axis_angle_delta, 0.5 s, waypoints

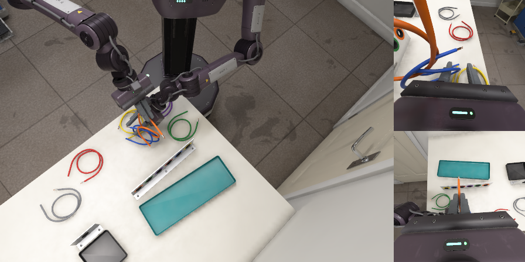R 539 -206 282, 51 34 -79, 56 -83 0, 5. L 488 -270 60, 39 -72 -57, -88 -48 0, 36. Camera 894 -195 1136, -31 14 -94, 17 98 9

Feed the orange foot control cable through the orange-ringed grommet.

right position: 0.0 0.1 0.0; rotation: -0.53 0.85 0.00 0.6; gripper: 0.0
left position: 0.0 0.1 0.0; gripper: 0.0
